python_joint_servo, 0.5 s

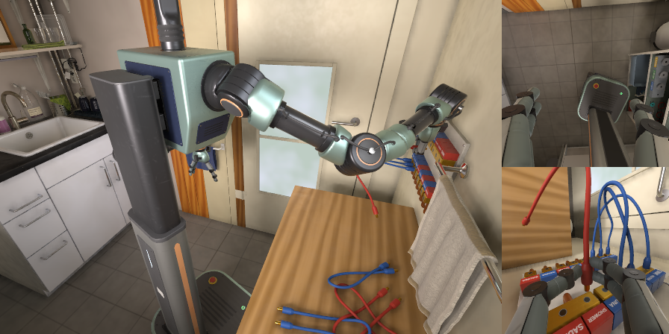R joints 37 50 68 61 -86 -38, 616 -552 1121, 49 19 -85, 78 35 53, 9, tips 0 -12 144, 12 14 146, -12 15 146. L joints -27 5 121 5 -95 107, 273 254 838, 0 0 -100, 25 -97 0, 126, tips 0 75 145, 12 -74 147, -12 -74 147. Torso joints 825. Base. Camera -367 -660 1523, 64 58 -51, 67 -75 -2
right.servo_j([0.639, 0.875, 1.194, 1.058, -1.495, -0.668])
right.gripper.move(0.009)
right.move_thumb(0.000, -0.012, 0.144)
right.move_index(0.012, 0.014, 0.146)
right.move_middle(-0.012, 0.015, 0.146)
left.servo_j([-0.463, 0.095, 2.120, 0.085, -1.651, 1.872])
left.gripper.move(0.126)
left.move_thumb(0.000, 0.075, 0.145)
left.move_index(0.012, -0.074, 0.147)
left.move_middle(-0.012, -0.074, 0.147)
torso.move(0.825)
base.move(0.000, 0.000, 0.000)

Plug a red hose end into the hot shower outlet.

right.servo_j([0.640, 0.876, 1.193, 1.059, -1.496, -0.668])
right.gripper.move(0.000)
right.move_thumb(0.000, 0.019, 0.123)
right.move_index(0.012, -0.013, 0.132)
right.move_middle(-0.012, -0.012, 0.132)
